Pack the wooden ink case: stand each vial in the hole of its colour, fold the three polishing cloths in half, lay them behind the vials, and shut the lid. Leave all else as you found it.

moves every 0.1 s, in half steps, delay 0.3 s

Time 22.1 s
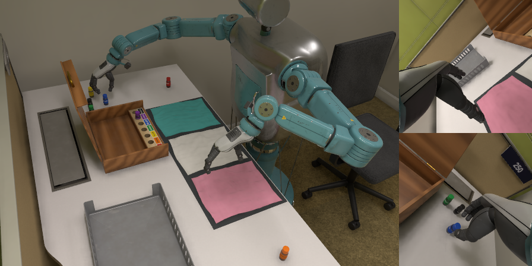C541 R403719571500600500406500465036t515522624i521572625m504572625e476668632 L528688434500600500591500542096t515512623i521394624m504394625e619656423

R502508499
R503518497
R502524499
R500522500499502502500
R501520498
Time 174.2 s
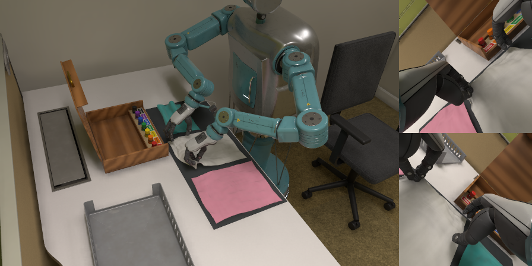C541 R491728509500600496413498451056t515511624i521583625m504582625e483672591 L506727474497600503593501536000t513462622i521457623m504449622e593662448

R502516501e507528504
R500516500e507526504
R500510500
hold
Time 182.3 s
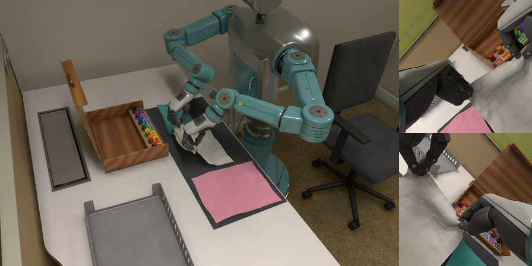C541 R489710508501600496413499451000t515541623i522551625m504551624e481664590 L503705472497600503593501536000t512461622i521457623m504449622e594655447

R480448490 L480458492
R478448489 L480456492
R478452489e503456497 L480456492
R476452488e505452497 L480458490e485480502
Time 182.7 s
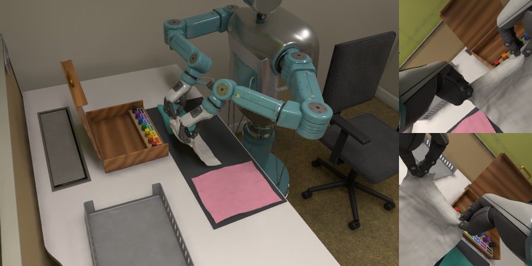C541 R486699507501600497413499451000t515541623i522551625m504551624e480653590 L500695471497600503593501536000t512461622i521457623m504449622e591652447

R478454489 L482462490
R482458490 L486464491499500502500
R485468493 L487472494
R487476494e504480499 L489480495
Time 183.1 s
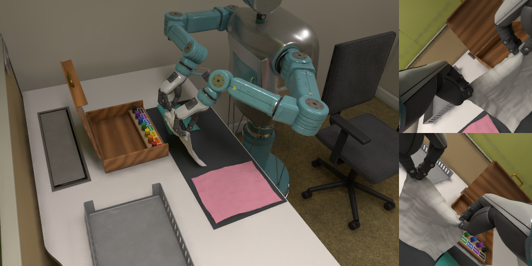C541 R481689505501600497413499451000t515541623i522551625m504551624e481645589 L496686469498600503593501536000t512461622i521457623m504449622e587649448

R492484498e503484499 L494486498
R496494499e502490501
hold
R500500500
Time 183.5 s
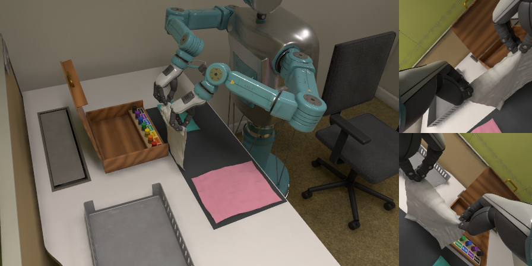C541 R478681503501600496413499451000t515541623i522551625m504551624e482640588 L493680467497600503593502536000t512461622i521457623m504449622e584647448

hold
hold
hold
hold
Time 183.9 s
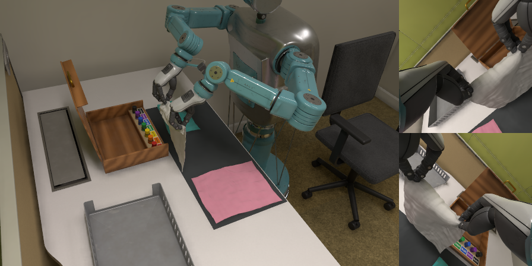C541 R477680503501600496413499451000t515541623i522551625m504551624e483639588 L493679467497600503593502536000t512461622i521457623m504449622e584646448

hold
hold
hold
hold
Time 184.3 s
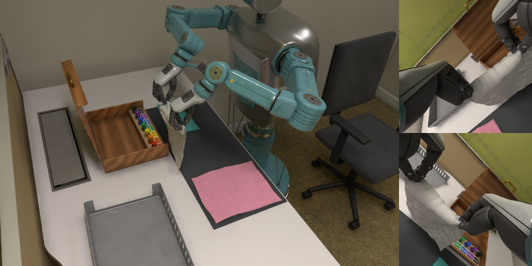C541 R477681503501600496413499451000t515541623i522551625m504551624e483639588 L493679467497600503593502536000t512461622i521457623m504449622e584646448

hold
hold
hold
hold
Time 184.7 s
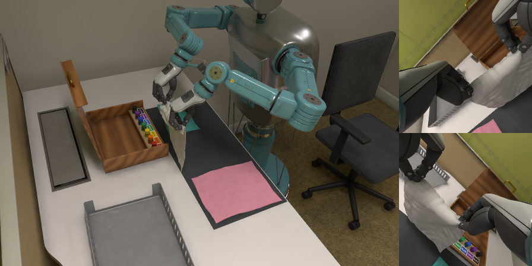C541 R477681503501600496413499451000t515541623i522551625m504551624e483639588 L493679467497600503593502536000t512461622i521457623m504449622e584646448

hold
hold
hold
hold
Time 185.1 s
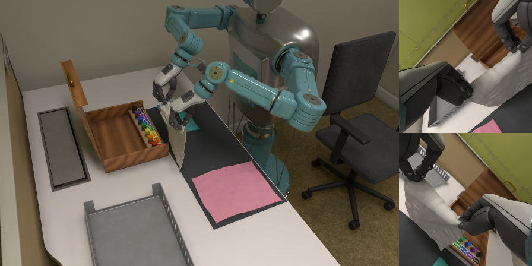C541 R477681503501600496413499451000t515541623i522551625m504551624e483639588 L493679467497600503593502536000t512461622i521457623m504449622e584646448

hold
hold
R503514505 L505510510
R503528511 L511518518
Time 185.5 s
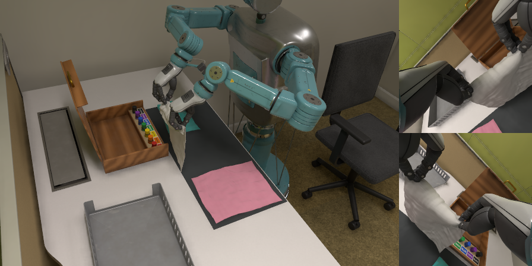C541 R477681503501600496413499451000t515541623i522551625m504551624e483639588 L493679467497600503593502536000t512461622i521457623m504449622e584646448

R506538514 L519524520501500498500
R514538515 L526526518
R522534515 L531528516
R528530517 L531528516
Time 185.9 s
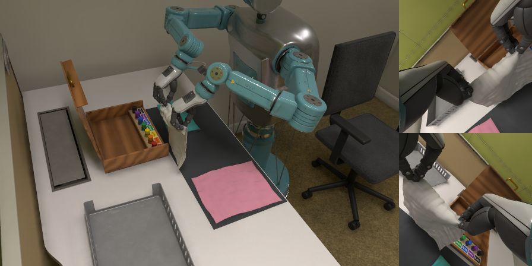C541 R478684504501600496413499451000t515541623i522551625m504551624e482640589 L494682470497600503593502536000t512461622i521457623m504449622e585647448

R531528516 L531526514
R533528516 L531528514501500498500
R531530514 L529530513501500496500
R529530513503500499500 L527530513501500496500
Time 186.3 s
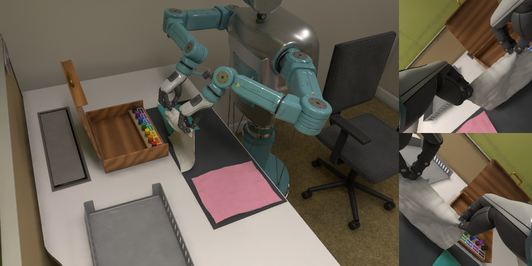C541 R483692508501600496413499451000t515541623i522551625m504551624e480643591 L500687473497600503593502536000t512461622i521457623m504449622e589649447

R527532513503500497500 L526532512501502496500
R527534513504500495500 L526532512501500496500
R527534513 L526532512502500494500
R527532513501498496500 L526532512
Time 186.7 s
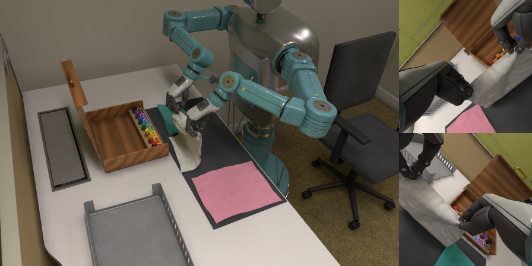C541 R489698511501600497413500451000t515541623i522551625m504551624e480646591 L507694476499600503593499536000t512461622i521457623m504449622e594651447

R527534513504498495500 L526532512501500496500
R526534512504500495500e501538498 L526532512503500497500
R527534513e503550497 L526532512503500497500
R527534513501500496500e502542501 L526532512502500494500
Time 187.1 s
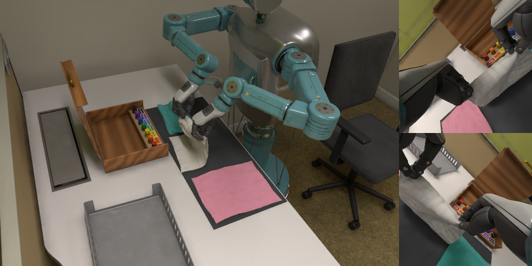C541 R495705513504600498413503451000t515541623i522551625m504551624e480650591 L512701479502600504593496536000t512461622i521457623m504449622e597653447

R526530512501500496500 L526528512
R522528511503500497500 L524528512501500496500
R518524510503500497500 L519522508
R513518506 L513518506501500496500
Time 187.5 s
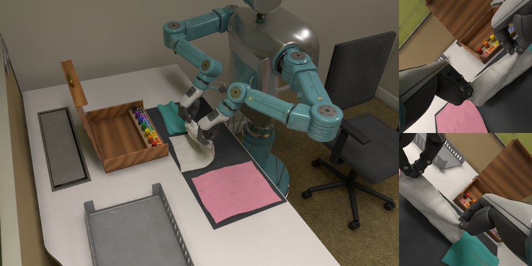C541 R502713517508600500413507451000t515541623i522551625m504551624e480659591 L519708482506600506593493536000t512461622i521457623m504449622e601655447

R507510504501500498500
L501502503
R500500500
L500500500
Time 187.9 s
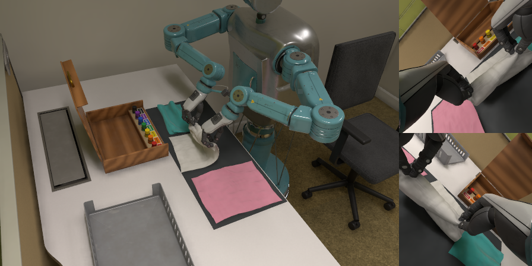C541 R505717518509600501413509451000t515541623i522551625m504551624e481661590 L522712483507600506593491536000t512461622i521457623m504449622e602656448

R498500499 L499500497
R493504496499500502500e499510502 L489504495499500504500
R485508493496500505500e501520504 L476508490498500506500
R481514492496500505500e501528504 L467514486498500506500
R480516492496502505500e501522504 L464518482498500506500e480502498
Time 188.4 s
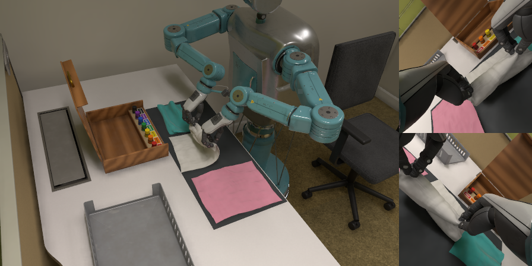C541 R504717518509600502413509451000t515541623i522551625m504551624e481661590 L521712483507600506593491536000t512461622i521457623m504449622e602656448

R480520492496502505500e501516503 L463522484498500506500
R481520492496500505500 L464524487498500506500
R483524495 L468530488498500506500
R483524495499500504500 L472534489
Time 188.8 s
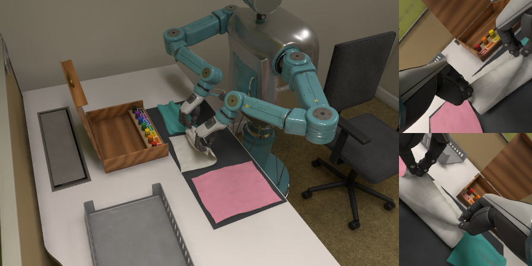C541 R500720516505600499413504451000t515541623i522551625m504551624e481666591 L513716479503600505593496536000t512461622i521457623m504449622e597657447

R485522495 L476532490499500504500
R487520494497500501500e500498500 L478528491499500504500
R490516497497500501500 L481522494
R492510498 L487516496499500502500
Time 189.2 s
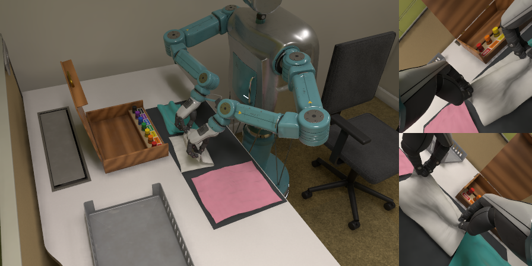C541 R497725515503600498413501451000t515541623i522551625m504551624e481668592 L507722477500600504593498536000t512461622i521457623m504449622e594660447

R496506499 L492508498
R498502499
hold
hold
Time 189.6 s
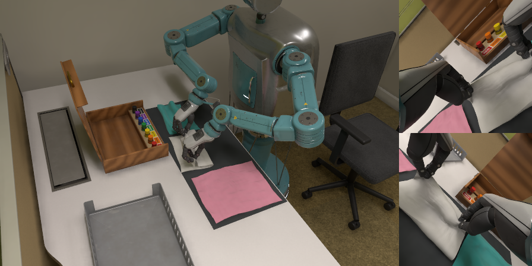C541 R494728514502600497413500451000t515541623i522551625m504551624e481668592 L504726476498600503593500536000t512461622i521457623m504449622e591662448

hold
R496504499499502502500 L494506498
R490508497499504502500e504516501 L487510496499502502500
R488510498499504502500e506524502 L483514495499504502500
R488512498499504502500e505522504 L482514497499504502500
R490512499499506502500e504516501 L482516497497504501500
R490512499499506502500e504512499 L484518497
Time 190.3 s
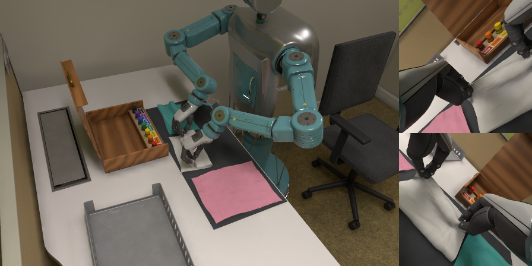C541 R493729514501600496412499452000t515541623i522551625m504551624e481669592 L502727475498600503594501535000t512461622i521457623m504448622e589663448

R492512500e504514501 L488516498500502500500
R494510500500504500500e504516501 L490514499500502500500
R496506501 L494510498500502500500
hold
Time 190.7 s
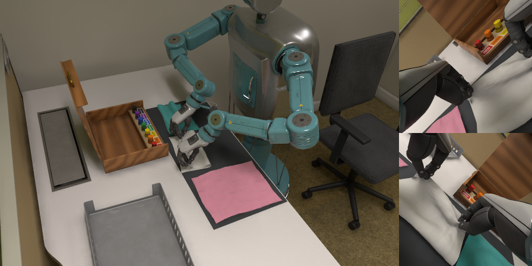C541 R491731513500600496410498456000t515541623i522551625m504551624e482673592 L499730475497600502594502533000t512461622i521457623m504448622e586664448

hold
hold
Rt504524488i497482491m501494496 Lt506479491i498513493m501503499
Rt502509496i498496497m501503499 Lt504492497i500495501m500495501
